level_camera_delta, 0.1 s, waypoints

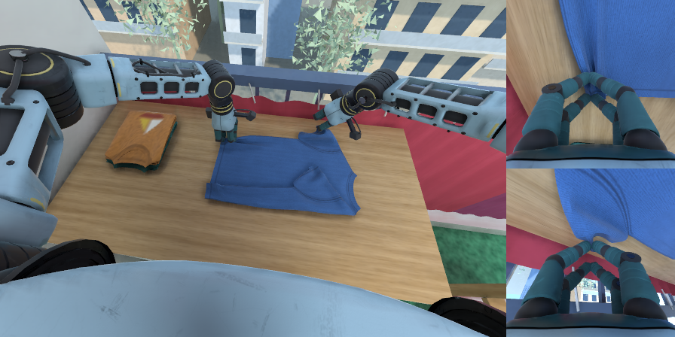R 223 497 458, -20 90 40, -90 0 -44, 0, tips 18 -6 132, 19 9 132, -19 5 132, -19 -5 132. L -82 529 422, 1 100 4, -14 4 -99, 0, tips 19 3 131, 19 -6 131, -19 -7 133, -19 8 132. Base. Head 8 60. Camera 561, 0 87 50, 100 0 0

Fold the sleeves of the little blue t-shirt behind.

R500500498500499500500t501516492i500478489m500479488r500520489 L500500499499500500500t500475483i500537472m500539469r500463472 B500500500 E502499
